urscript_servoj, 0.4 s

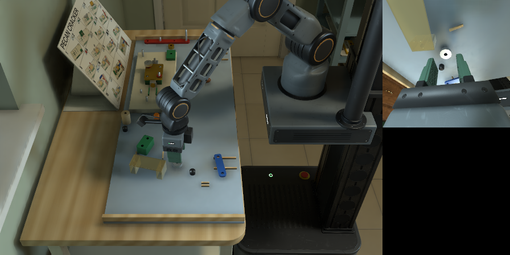R joints -35 40 97 0 44 43, 459 276 71, 0 -1 -100, -15 -99 1, 42. Torso joints 518. Base. Camera 375 1151 1025, 3 -71 -70, -100 -2 -2
servoj([-0.6070, 0.6961, 1.6878, -0.0063, 0.7610, 0.7586])
rq_move(141)
set_torso([0.518])
set_base([0.000, 0.000, 0.0000])

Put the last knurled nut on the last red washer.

servoj([-0.6073, 0.7363, 1.6828, 0.0039, 0.7250, 0.7390])
set_base([0.000, 0.000, 0.0003])
